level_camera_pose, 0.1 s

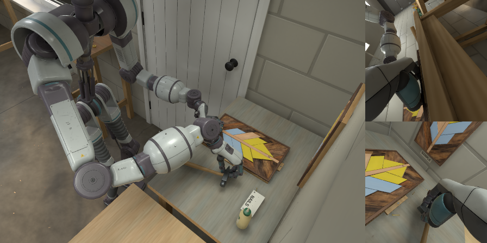R 222 984 641, -1 100 -9, 91 -2 -40, 14, tips 21 40 153, 34 72 155, 9 76 153. L 230 1001 898, 88 6 -47, 45 19 87, 0, tips 23 -50 132, 28 -64 135, 9 -55 81. Base. Camera 1897, 2 73 69, 100 -3 0
R556746410499600491591498460014t500500500i500500500m500500500 L558750475588506453545519587000t500500500i500500500m500500500 B500500500

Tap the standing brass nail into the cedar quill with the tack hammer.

R555742410500600503593502464000t504536485i497480491m499487494 L558751475588506453545519587000t501498499i501503498
